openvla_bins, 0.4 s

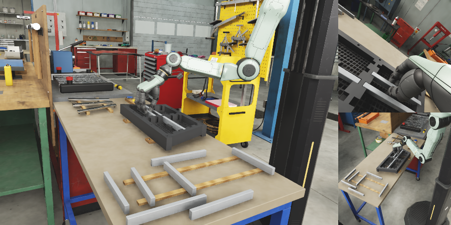R -102 -13 1230, -10 96 26, -89 3 -45, 7, tips 19 42 148, 32 67 150, 8 68 149, -13 52 68. Base. Camera 398, 5 -96 -28

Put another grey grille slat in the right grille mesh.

128 128 128 128 128 128 19 126 112 133 130 138 131 128 135 131 128 128 128 128 128 128
